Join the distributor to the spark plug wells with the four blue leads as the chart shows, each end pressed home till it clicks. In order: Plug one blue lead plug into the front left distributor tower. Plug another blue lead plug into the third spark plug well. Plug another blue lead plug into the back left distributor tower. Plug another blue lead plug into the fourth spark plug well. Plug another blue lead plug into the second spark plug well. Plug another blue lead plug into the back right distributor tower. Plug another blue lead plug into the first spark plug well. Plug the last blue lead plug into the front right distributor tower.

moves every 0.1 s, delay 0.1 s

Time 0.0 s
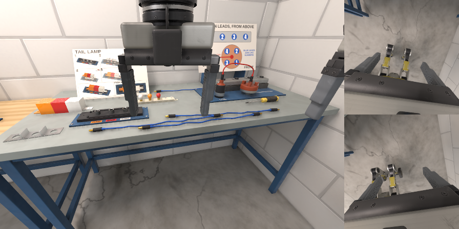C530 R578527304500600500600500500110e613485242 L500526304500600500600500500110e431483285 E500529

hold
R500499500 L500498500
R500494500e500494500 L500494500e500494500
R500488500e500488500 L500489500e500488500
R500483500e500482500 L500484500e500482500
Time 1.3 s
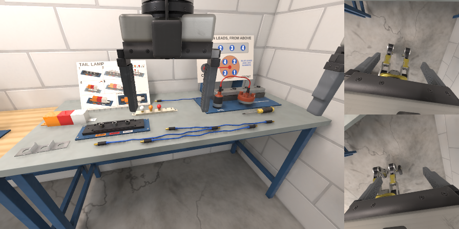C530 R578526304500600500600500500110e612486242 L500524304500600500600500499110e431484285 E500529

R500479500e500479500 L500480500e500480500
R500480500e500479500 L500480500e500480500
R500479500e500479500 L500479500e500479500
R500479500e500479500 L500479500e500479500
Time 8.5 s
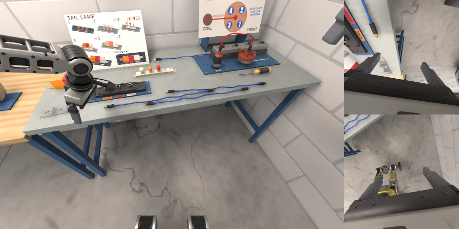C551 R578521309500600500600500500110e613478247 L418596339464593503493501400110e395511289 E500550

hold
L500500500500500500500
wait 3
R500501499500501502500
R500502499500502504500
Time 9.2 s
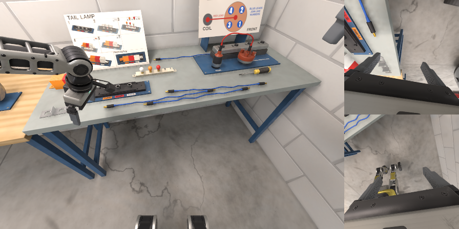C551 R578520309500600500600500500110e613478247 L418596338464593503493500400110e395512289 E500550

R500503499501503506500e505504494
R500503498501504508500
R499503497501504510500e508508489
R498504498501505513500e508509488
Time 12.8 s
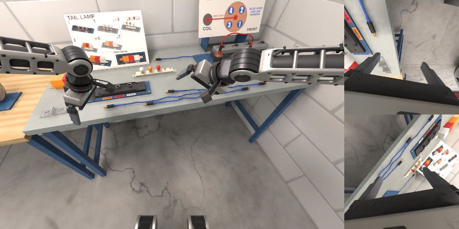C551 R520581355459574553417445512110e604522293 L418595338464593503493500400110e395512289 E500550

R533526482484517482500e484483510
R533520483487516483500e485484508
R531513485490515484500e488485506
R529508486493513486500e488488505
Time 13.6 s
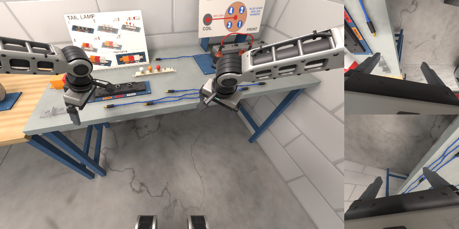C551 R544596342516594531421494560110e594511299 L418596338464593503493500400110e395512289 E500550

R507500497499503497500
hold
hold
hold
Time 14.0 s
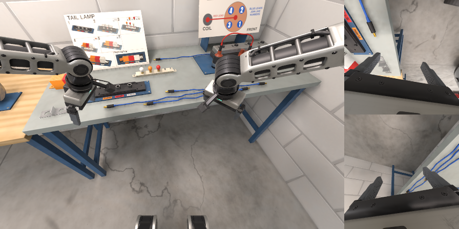C551 R548596341523593528423500564110e593510299 L418596338464593503493500400110e395512289 E500550

R499500500500500500460 L500500500500500500460
R500500500500500500460 L500500500500500500460
R500500500500500500460 L500500500500500500460
R500500500500500500461 L500500500500500500460
L500500500500500500468
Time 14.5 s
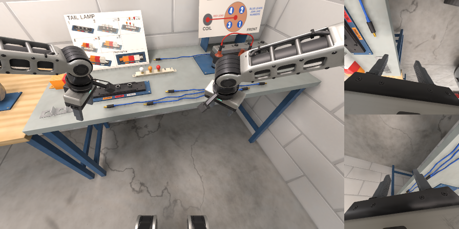C551 R548596341523593528423500564061e593510299 L418596338464593503493500400064e395512289 E500550

hold
hold
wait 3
B500500496
B500500485
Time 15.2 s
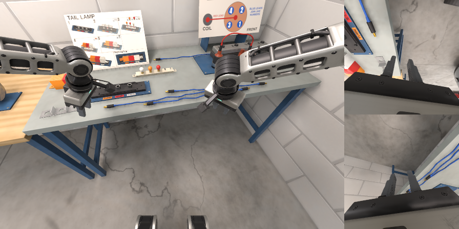C551 R548596341523593528423500564032e593510299 L418596338464593503493500400032e395512289 E500550

B500500470
R501500500 L502499501 B500500455
R502500500 B500500442
L501500501 B500500433
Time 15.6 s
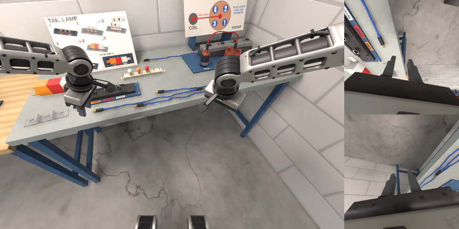C551 R548596341523593528424500564032e591510301 L418596339464593503493500400032e394512287 E500550

R501500499 B500500429
L501500500 B500500429
B500500432
B500500439
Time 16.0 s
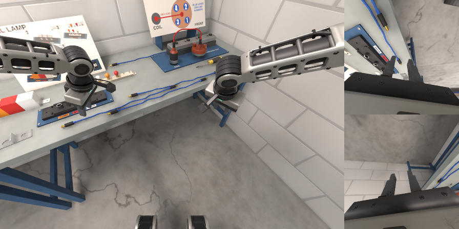C551 R548596340523593528423500564032e591510301 L419596339464593503493500400032e394512287 E500550

B500500450
R499500500 L499500500 B500500463
B500500479
R499500501 L498500499 B502500493
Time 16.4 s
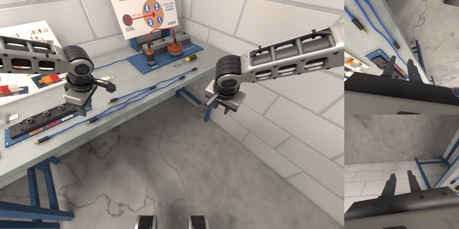C551 R548596340523593528423500564032e592510300 L418596339464593503493500400032e395512288 E500550

R498500501 B510500500
B521500500
B533500498
B544500496
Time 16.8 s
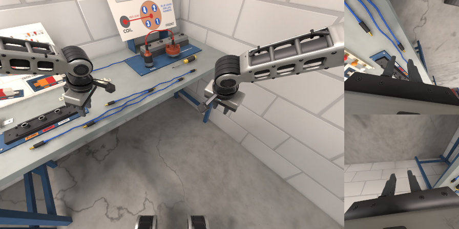C551 R548596341523593528423500564032e593510298 L418596339464593503493500400032e395512288 E500550

B553500496
B560500495
B564499495
B566499495
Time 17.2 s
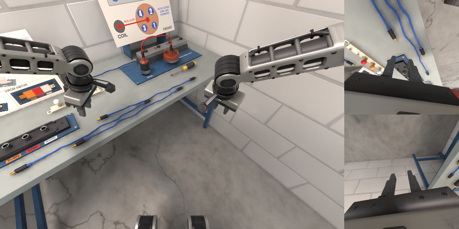C551 R548596341523593528423500564032e593510296 L418596339464593503493500400032e395512285 E500550

B566500495
B564500495
B560500496
B553500496
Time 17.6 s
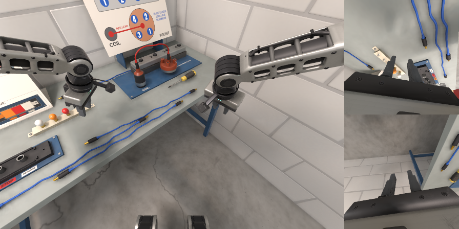C551 R548596340523593528423500564032e593510296 L418596338464593503493500400032e395512285 E500550

B544500496
B534500497
B523500499
B511500499
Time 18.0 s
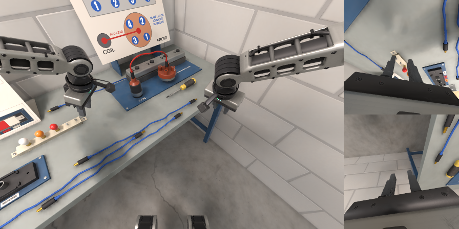C551 R548596340523593528424500564032e593510298 L418596338464593503493500400032e395512287 E500550

hold
R500499499500500500500
hold
hold
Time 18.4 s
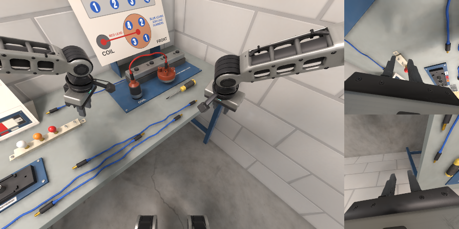C551 R548596341523593528424500564032e593510300 L418596339464593503493500400032e395512289 E500550

hold
hold
R496502506502501498500 L500501496500498502500
R492505513504503496500 L500503490499495504500e500505501
R486509523507505492500 L500506483498492506500e501510503
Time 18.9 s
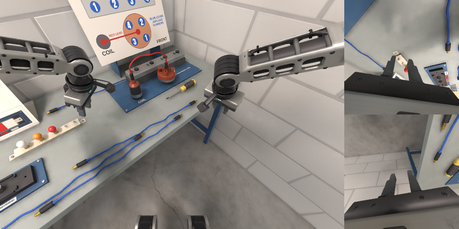C551 R547596342524593529424500565032e591510300 L418596338463593502494500400032e395512289 E500550

R481511530509506489500 L500508477497489508500e501514504
R477513535511507488500 L500509473497487510500e502516505
R476513538512507488500 L501509470497486511500
R476513539513507487500e443537511 L501509470497486511500
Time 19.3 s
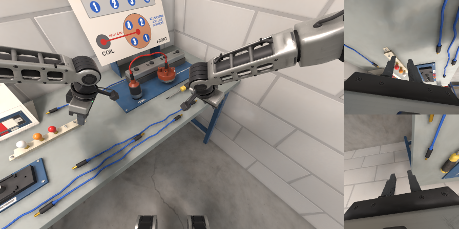C551 R540601353540584537430502571032e573516308 L418599329453588493509497400032e396518291 E500550

R476513537513507487500e443541504 L501509470496486511500e506503506
R478512532511507489500e446540497 L501509470496486511500e509509508
R481509527510505491500e454539492 L501508470497485511500e509512507
R489505517507503494500e471529492 L502508470497485511500e508511506
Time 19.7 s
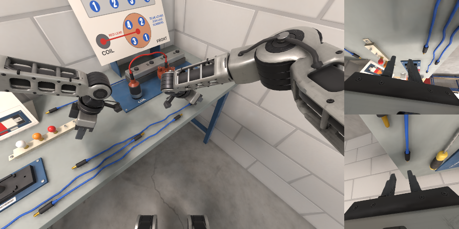C551 R529606369558568544438501579032e549531310 L419602316442579478530495405032e399521294 E500550

R495503508503502496500e483519494 L502509470496486511500e508512506
R499500504 L503508471496487510500e507513505
L502507473497487509500e506512504
L501505480498490507500
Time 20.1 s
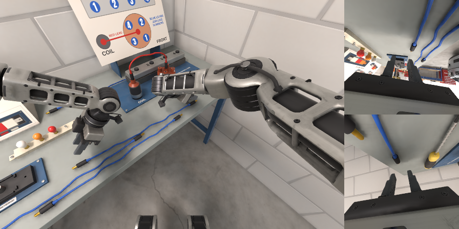C551 R526608373564562546441500581032e540540307 L419606303437567462550498413032e402527297 E500550

L501503487499494505500
L501502494499497502500
hold
L500500500
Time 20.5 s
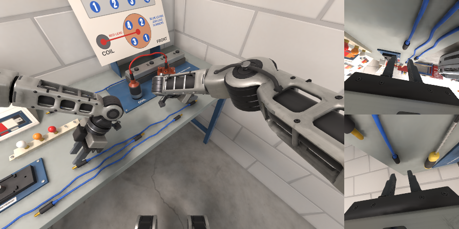C551 R526607374564562546441500581032e540540307 L420608297436562454559500419032e404529298 E500550

hold
hold
hold
R501508500501500500497 L500507499500500500496
R501516499e500516496 L500515498
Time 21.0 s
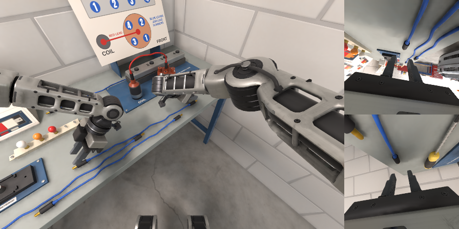C551 R526608374564562546441500581032e540540307 L420608297436562454559500419032e404529298 E500550

R501522497 L500522498
R502523497 L500523498501501500500
R501518498 L500517499
R500511499 L500510499
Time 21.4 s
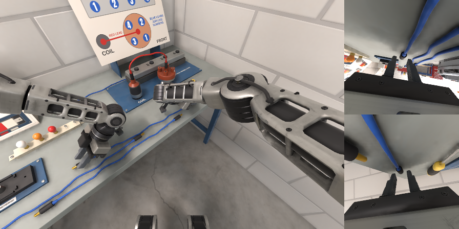C551 R527617373564561547441500581029e539547305 L420616296436562454558500419028e406534298 E500550

L500504500
hold
R500500501
R500500501500500500471 L501500500500500500472
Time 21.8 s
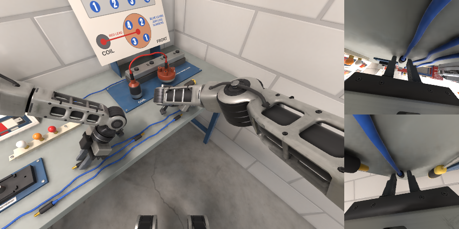C551 R527618373564561547441500581029e538549304 L420618296436562454558500419028e406536298 E500550

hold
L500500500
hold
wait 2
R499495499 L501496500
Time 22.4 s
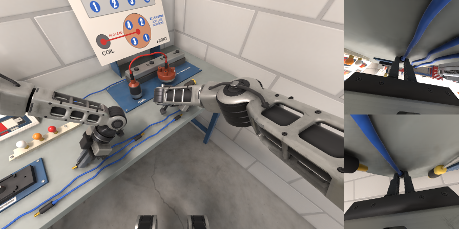C551 R527618373564561547441500581013e538549304 L420618296436562454558500419013e406536299 E500550

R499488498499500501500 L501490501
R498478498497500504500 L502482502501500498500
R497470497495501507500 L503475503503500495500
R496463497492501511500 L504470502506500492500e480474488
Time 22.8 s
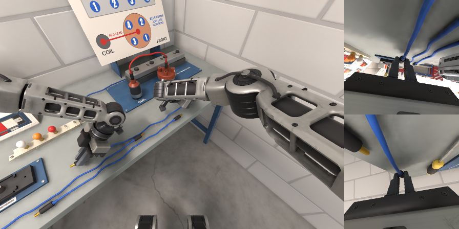C551 R526612372561565545441500581013e541545306 L421613296437564455558500419015e405533298 E500550

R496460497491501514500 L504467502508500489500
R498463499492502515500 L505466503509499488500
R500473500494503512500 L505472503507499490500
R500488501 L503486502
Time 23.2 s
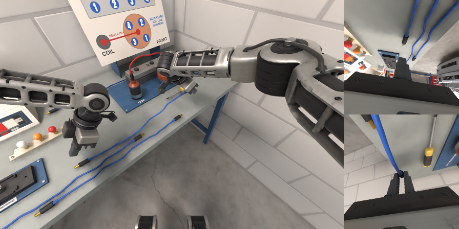C551 R525596371548580535443497582013e553533310 L423599298449578464559501419000e395523291 E500550

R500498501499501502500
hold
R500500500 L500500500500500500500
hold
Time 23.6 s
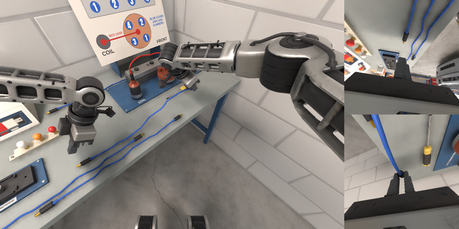C551 R525595371546582533445497583013e555531310 L423597298451579464559500419000e393521288 E500550

R500500500
hold
L500501500499500501532
L499504500498500503500
L499509499496501505500
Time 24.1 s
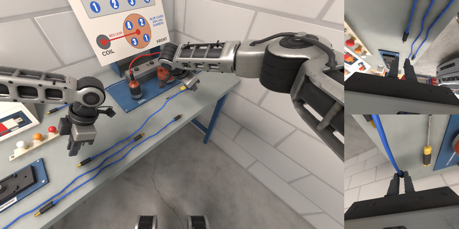C551 R525595371546582533445497583013e555531310 L423597298450579464559500419030e393521289 E500550

L499516499494501509500
L498520500492501511500
L498519500492501511500
L499514500494501508500
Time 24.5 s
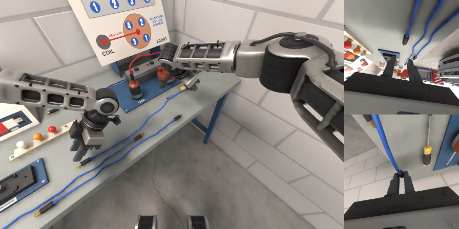C551 R525595371546582533445497583013e555531310 L422604298440567457558500418032e400526295 E500550

L499508499497501505500
hold
hold
L500500501500500500500
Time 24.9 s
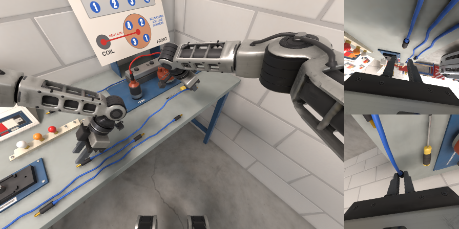C551 R525595371546582533445497583013e555531310 L422607298435562455557500418032e405530298 E500550

hold
hold
hold
L501507500500499500497
L501515500
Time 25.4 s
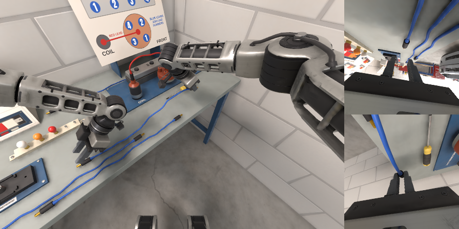C551 R525595371546582533445497583013e555531310 L422607298435561455557500418032e405530298 E500550

L501522500500498500500
L501524500500498499500
L502519500
L501511500
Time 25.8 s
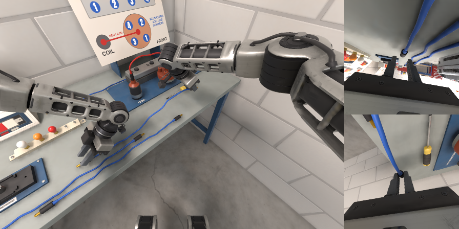C551 R525595371546582533445497583013e555531310 L422615298437562453559500419029e407536299 E500550

L500504500500500500500
L500501500
hold
L500500501500500500471
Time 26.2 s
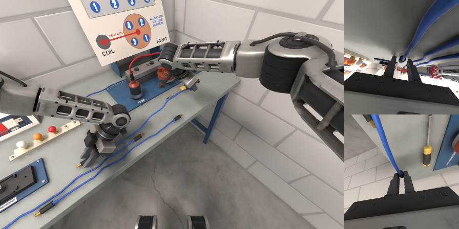C551 R525595371546582533445497583013e555531310 L423618298437562453559500419029e408537299 E500550

hold
L500500500
hold
hold
hold
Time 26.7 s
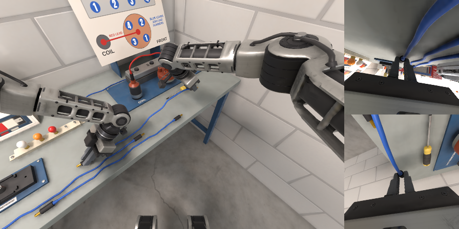C551 R525595371546582533445497583013e555531310 L423618298437562453559500419013e408537299 E500550

R500499501500502502500 L501495501
R501497501500503504500 L502488501501500499500e497489500
R503495502501506506500 L503478502503500496500e489480496
R503494503501508508500 L503470502505499493500e482476491
R503493504501509510500 L504463503508499490500e474472484
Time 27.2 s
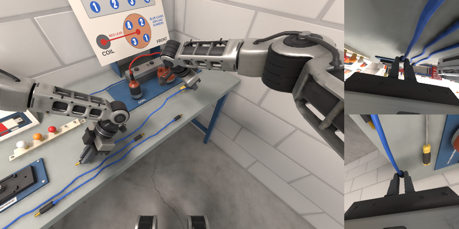C551 R525594372543584532449494586013e556530310 L423614298438564455559500419013e406533299 E500550

R503492505502509511500 L505460503510500488500
R504492505502510511500 L511463506511499487500
R503492504501510511500 L519470510511497488500
R504492505501510511500 L530478515512494489500
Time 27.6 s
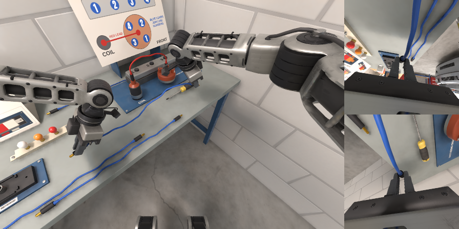C551 R527591374534590528463485592013e561530310 L426598300451580464560501420013e395523291 E500550

R504492505502510511500 L538483519514492491500e509488506
R503492505502510510500 L543487521514491491500
R503492505501510511500 L544488521514491491500
R503492505501509511500 L544489522514491491500
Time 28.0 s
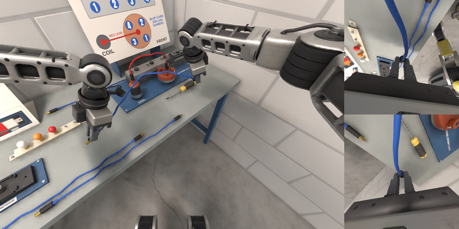C551 R528587376523594526480478596013e565529310 L441589308466591477568507427013e397517292 E500550

R503493505502509511500 L544489522514491492500
R503492505502510510500 L544488522514491492500e519492512
R503492505501510510500 L544488522515492492500e521491512
R503491506501510511500 L544487523515492491500e521492511
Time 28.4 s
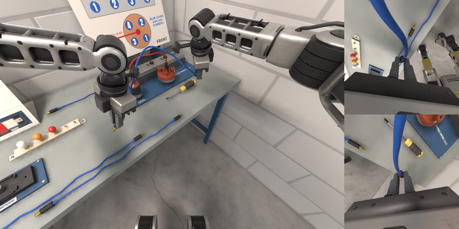C551 R530584378512596526498474597013e570528309 L460584317480598493579512439013e405514297 E500550

R504492506502510511500 L544487523514491491500
R504492506502510511500 L543487523514491491500
R503491505501510511500 L543487523514491492500
R503491505501510511500 L544487522515491492500
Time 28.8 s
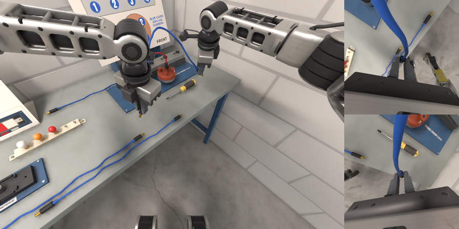C551 R531580381500596527517473595013e575529308 L479579327492599512587513453013e415512302 E500550

R503491506502509510500 L544486522515491492500e529494509
R503491506502509510500 L543486523514492491500e529493507
R503491505502510511500 L543485523514492491500e530494506
R503491506501510511500 L542485523515491492500e532494505
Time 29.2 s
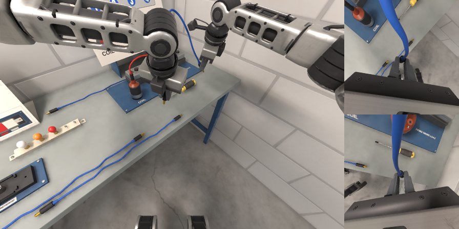C551 R532576383489595530534476591013e579529307 L498573336501595532594510468013e427509306 E500550

R503491506501510511500 L542485522515491492500
R503491506501510510500 L540486521514492492500
R503492505502508509500 L537487519513493492500
R503493504502506507500 L529490515510494494500
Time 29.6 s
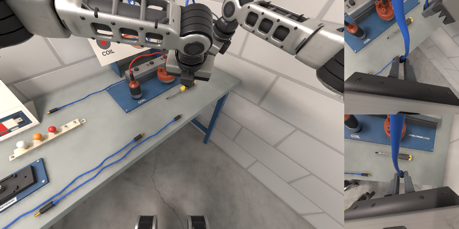C551 R534572385479592534551481584013e583530306 L515567346506585552598504482013e442508308 E500550

R502496502501504505500 L519494510506496496500
R500498501500502502500 L509497505
L502499501501500499500
hold
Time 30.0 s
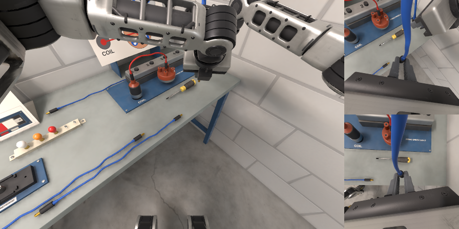C551 R534570387474589537557484580013e585531305 L524564350507579560599499488013e450508308 E500550

hold
hold
hold
hold
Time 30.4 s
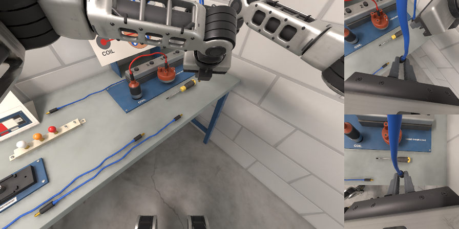C551 R535570387475590536557484580013e585530305 L525564350508579561599499488013e449508308 E500550

hold
B501500499
B505500492
B512500479
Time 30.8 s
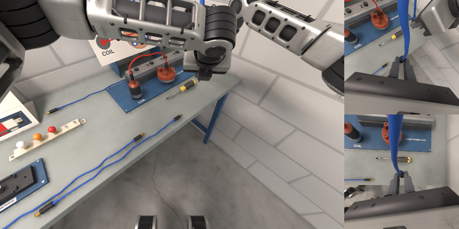C551 R534570387475590537557484580013e585530305 L524564350508579561599499488013e449508308 E500550

R502501501 B521499463
R502501501500501501500 L502501501 B529499449
R502501501 B535498438
B539498431
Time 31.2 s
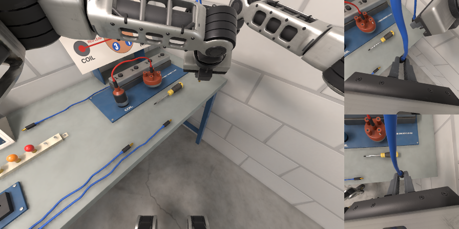C551 R535570387474589537558484580013e583531305 L525564350508579561599499488013e448508305 E500550

R501500500 L501500500 B541497428
B541497429
B539497433
B534498440
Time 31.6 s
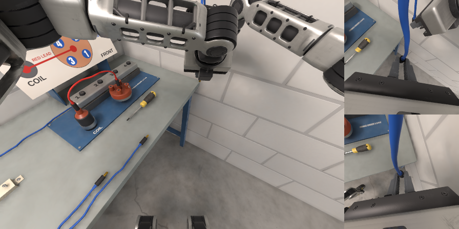C551 R535570387474589537558484580013e583531304 L525564350508579560599499488013e448508305 E500550

B527499451
B519499465
R499499499500500499500 L499499499 B511500480
R498499500 B504500496
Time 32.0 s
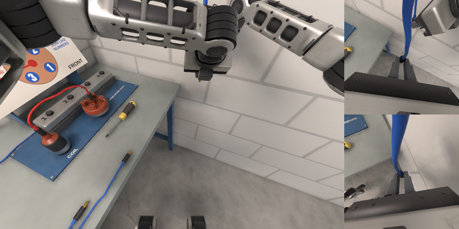C551 R535570386474589537558484580013e585531304 L525564350508579560599499488013e449508307 E500550

R497499500 L498499500 B501500510
L498499500 B502500521
R500500500 B504500532
R499501501 L499501501 B506500543
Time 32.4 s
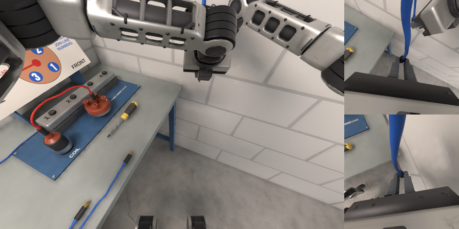C551 R534570387475590537558484580013e585530304 L524564350508579561599499488013e450508309 E500550

R498500500500499500500 L498500500 B508500552
Re500495501 L498500500 B509501560
Le501496499 B510501568
B511501574
